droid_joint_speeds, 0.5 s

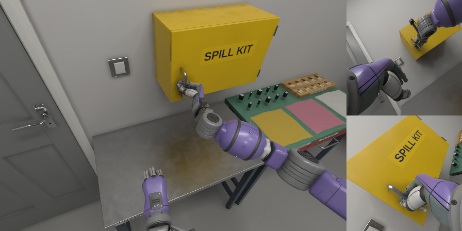R joints 105 -6 -63 47 -20 -55 165, 804 62 400, 87 50 0, 50 -87 0, 0, tips 15 44 123, 23 49 125, 4 44 123, -11 44 120. L joints 81 84 -69 133 -10 -39 93, 534 255 252, 70 -12 -70, -70 11 -71, 22, tips 15 -28 124, 21 -65 125, 4 -66 125, -12 -66 122. Torso joints 424. Base. Camera 258 321 824, 65 -28 -70, -37 -93 2

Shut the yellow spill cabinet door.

[0.03, -0.01, -0.08, -0.01, 0.05, -0.02, 0.04, 0.99, -0.004, -0.045, 0.016, 0.007, 0.029, 0.013, -0.002, 0.014, 0.004, 0.000, 0.006, 0.000, -0.01, 0.00, 0.00, 0.00, -0.01, 0.01, 0.01, 0.77, 0.000, 0.000, 0.000, 0.000, 0.000, 0.000, 0.000, 0.000, 0.000, 0.000, 0.000, 0.000, 0.002, 0.000, 0.000, 0.000]
